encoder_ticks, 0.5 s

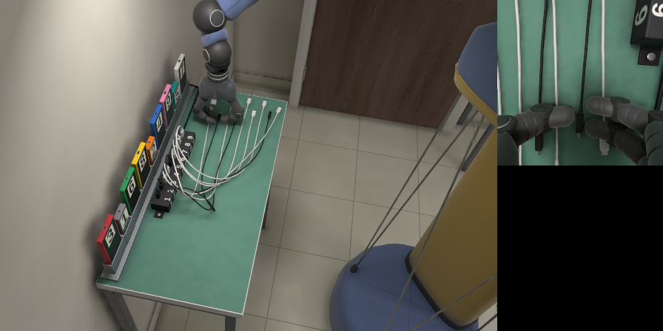R joints 7 67 -30 96 -69 -23 133, 524 -612 804, 1 4 -100, 82 -57 -1, 13, tips 0 -18 159, 15 17 160, -15 17 161. Torso joints 929. Base. Camera 896 324 1889, -28 -54 -79, -91 41 4
2132,2813,1703,3140,1264,1785,3565,13,0,-18,159,15,17,160,-15,17,161,929,0,0,2048

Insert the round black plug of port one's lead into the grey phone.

2131,2811,1702,3136,1269,1784,3557,4,0,-13,159,15,12,160,-15,12,161,929,0,0,2048
